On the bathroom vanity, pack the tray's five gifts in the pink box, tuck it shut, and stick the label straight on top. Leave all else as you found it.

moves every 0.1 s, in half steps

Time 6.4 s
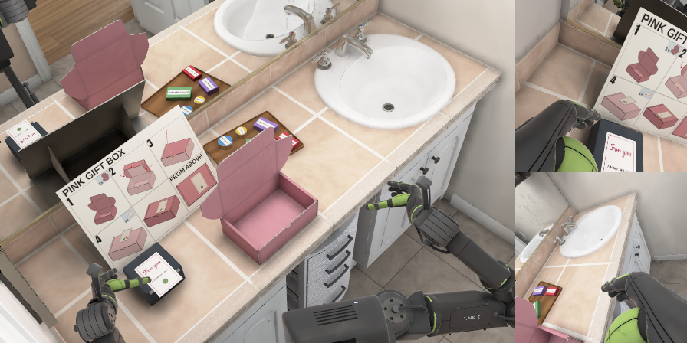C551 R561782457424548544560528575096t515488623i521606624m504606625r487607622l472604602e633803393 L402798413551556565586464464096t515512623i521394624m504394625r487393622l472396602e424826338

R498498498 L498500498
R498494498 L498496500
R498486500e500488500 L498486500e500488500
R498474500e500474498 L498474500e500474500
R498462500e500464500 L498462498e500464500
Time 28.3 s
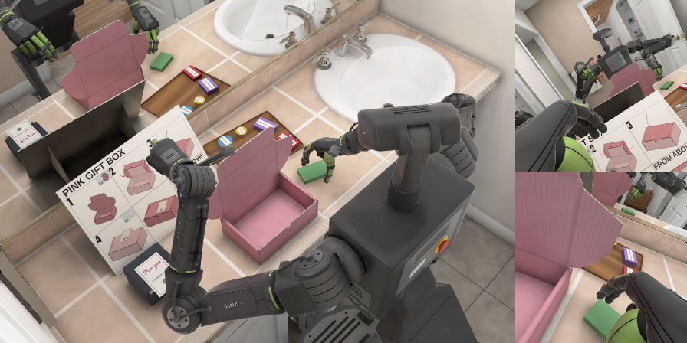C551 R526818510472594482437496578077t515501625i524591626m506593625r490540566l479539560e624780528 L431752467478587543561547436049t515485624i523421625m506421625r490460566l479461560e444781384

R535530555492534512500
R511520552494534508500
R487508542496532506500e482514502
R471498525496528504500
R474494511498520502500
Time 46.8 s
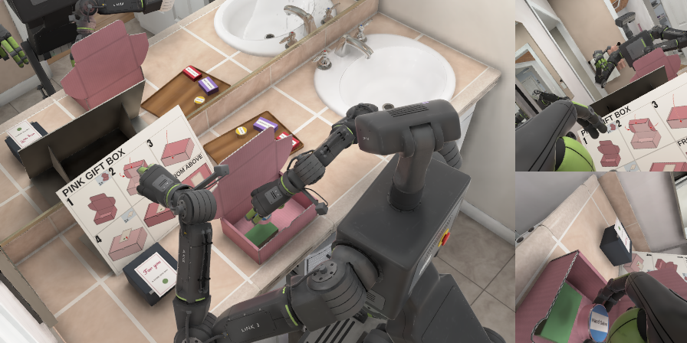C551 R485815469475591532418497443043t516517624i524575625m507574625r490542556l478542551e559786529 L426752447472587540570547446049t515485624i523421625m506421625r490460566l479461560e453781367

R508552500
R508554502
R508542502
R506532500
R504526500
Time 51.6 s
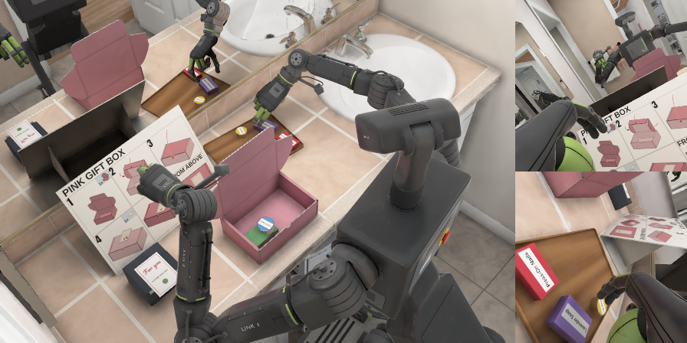C551 R486821572465591521443497418068t515506624i523588625m507589625r490540566l478539559e575770540 L427752448472587539570547446049t515485624i523421625m506421625r490460566l479461560e453781367

R502540496500498500500t500504500i500498500m500498500r500501500l500501500
R502540496t500511500i500494500m500494500r500500498l500501499
R502536498t500498500i500499500m500499500r500500501l500500501
R500530498t500497500e486506494
R502522498
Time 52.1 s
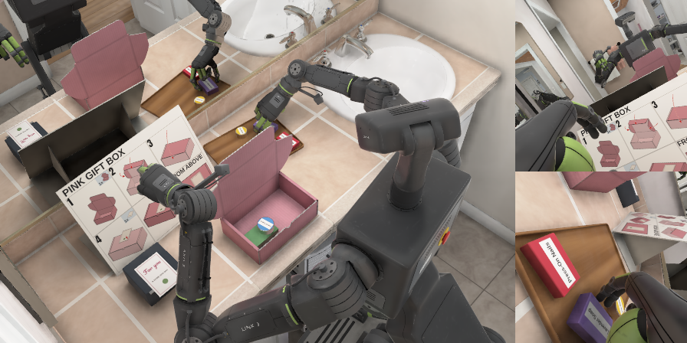C551 R486832572465591521443497418060t515510624i523584625m507585625r490540566l479539559e572774539 L427752448472588539570547446049t515485624i523421625m506421625r490460566l479461560e453781367

hold
hold
hold
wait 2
R500496496
hold
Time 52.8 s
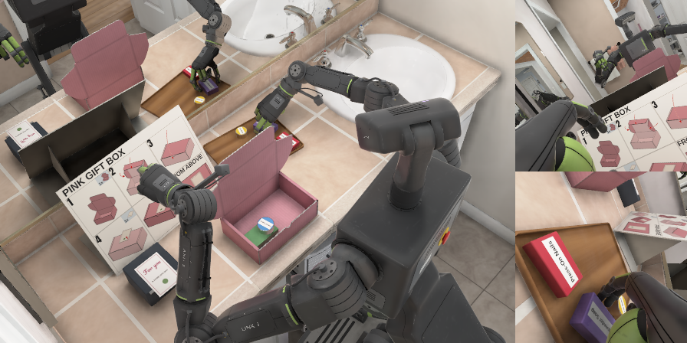C551 R486832571465591521443497418061t515509624i523585625m507585625r490540566l479539560e572774538 L427752448472587539570547446049t515485624i523421625m506421625r490460566l479461560e453781367

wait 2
Rt500505500i500495500m500495500
hold
Rt500505500i500495500m500495500
R502498498t500504500i500495500m500495500
Rt500504500i500495500m500495500
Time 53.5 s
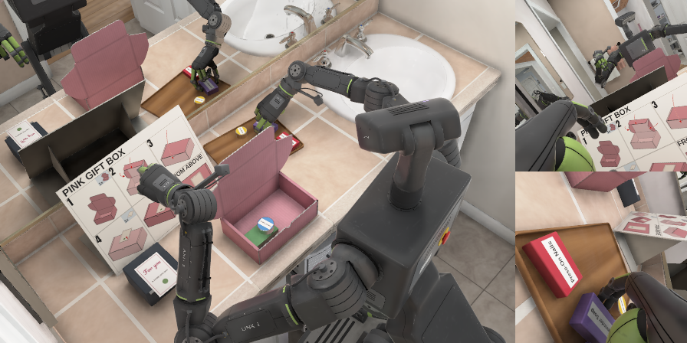C551 R486832571465591521443497418050t515514624i523579625m507579625r490540566l479539560e572774538 L427752448472587539570547446049t515485624i523421625m506421625r490460566l479461560e453781367

Rt500504500i500495500m500495500
Rt500504500i500495500m500495500
Rt500499500i500495500m500495500
Rt500507499i500497499m500497499r500500499l500500499
Rt501516497i500495499m500495498r500500497l500500497
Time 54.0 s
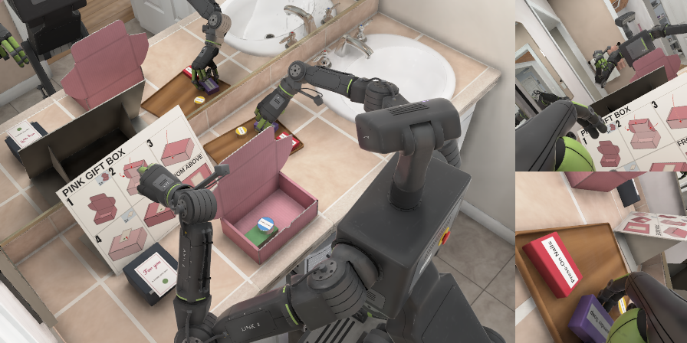C551 R486832571465591521443497418043t515515624i523573625m507573625r490540566l479539559e572774538 L427752448472587539570547446049t515485624i523421625m506421625r490460566l479461560e453781367

Rt502525495i499493498m499493497l501500497
Rt502522495i499491498m499491497r500500497
R504480494t502522495i499489498m499489497r500500497l501501498
R510450488t501521496i499488498l501501498
R527438475r500500497l500500498
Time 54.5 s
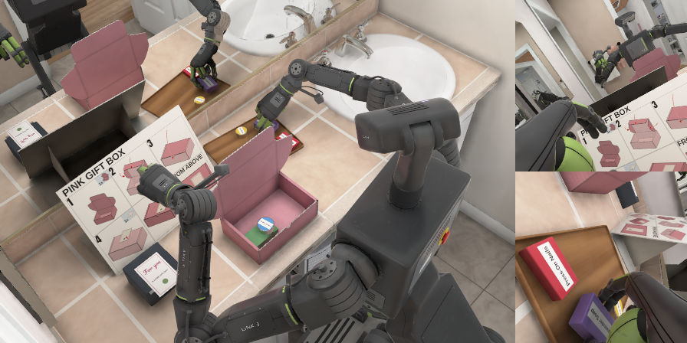C551 R487828570465591521443497418041t516518624i523574625m506574625r490540562l479540555e575773540 L427752448472588539570547446049t515485624i523421625m506421625r490460566l479461560e453781367

R549452449500498500500r500500497l500500498
R565468431
R570472423500498500500t501522495r500501497l500501498e600480508
R570472421500496500500e594474502
R570472421e588474496
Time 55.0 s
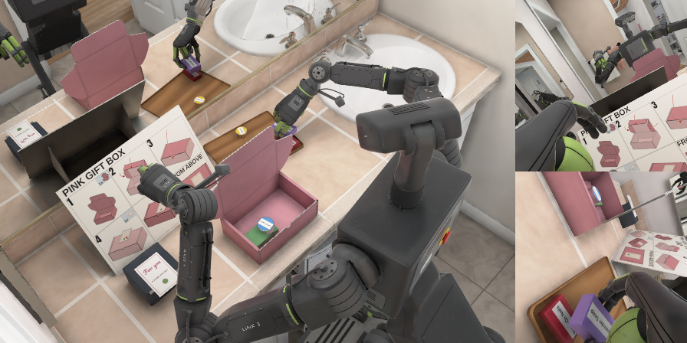C551 R503819553465591521445498417041t515518624i523574625m506574625r490541558l479541552e601768543 L427752448472587539570547446049t515485624i523421625m506421625r490460566l479461560e453781367

R572474421r500501499l500501499e586474490
R570474419498496500500e580472486
R564474415e566468485
R552474409500496500500r499501499l500500499e554472485
R532476403500500500500
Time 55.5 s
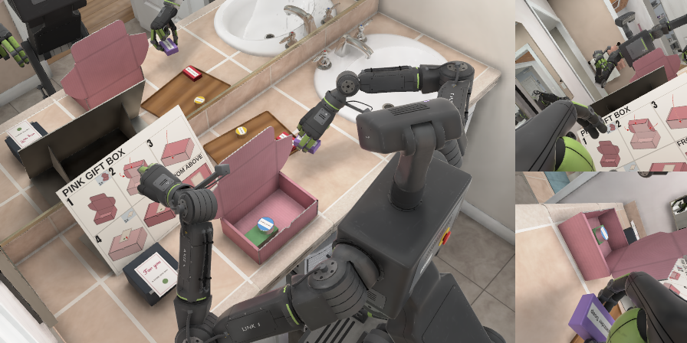C551 R520812530464591520447498415041t515518624i523574625m506574625r490542557l478542551e622760539 L427752448472588539570547446049t515485624i523421625m506421625r490460566l479461560e453781367

R506482398498508500500
R480486398498512500500
R460490399500514500500
R448492401498516500500
R444494405498516500500
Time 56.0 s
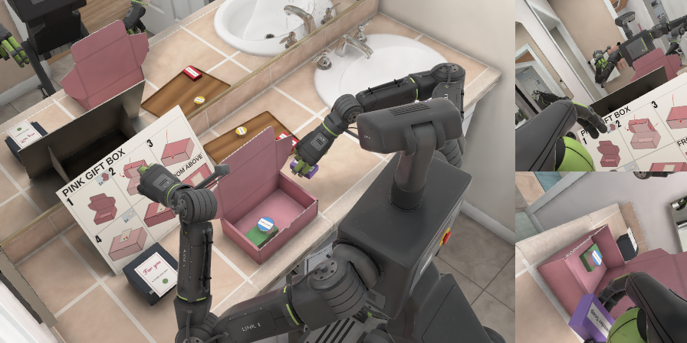C551 R514809504467591523438497421041t515518624i523574625m506574625r490542556l478541551e613764541 L427752448472588539570547446049t515485624i523421625m506421625r490460566l479461560e453781367

R442494407500516500500
R442496407500516502500
R452506421500514502500
R471528449
R488534478
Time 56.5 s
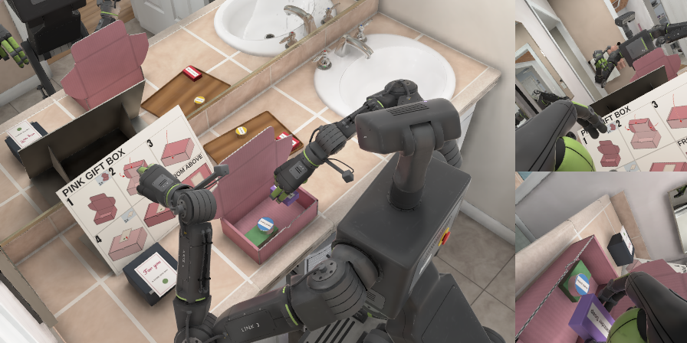C551 R501811483469591527429497429041t515518624i523574625m506574625r490542556l478541551e585777540 L426752447472588539570547446049t515485624i523421625m506421625r490460566l479461560e453781367

R500520494
hold
hold
hold
R502498500500502500500
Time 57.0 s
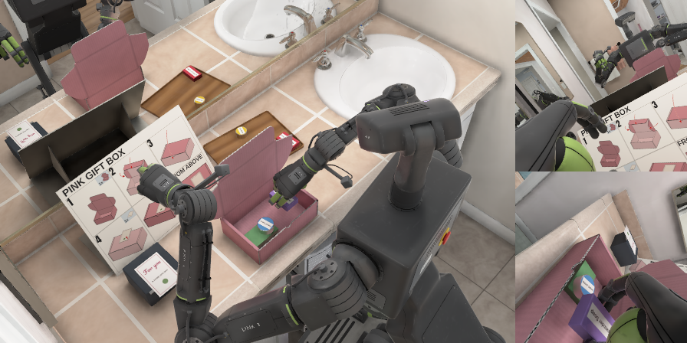C551 R500814482469591527429497429041t515518624i523574625m506574625r490542556l478541551e585779539 L427752448472587540570547446049t515485624i523421625m506421625r490460566l479461560e453781367

R502502500e498494502
R504530498500500500500
R504562500
R504572500
R504562500
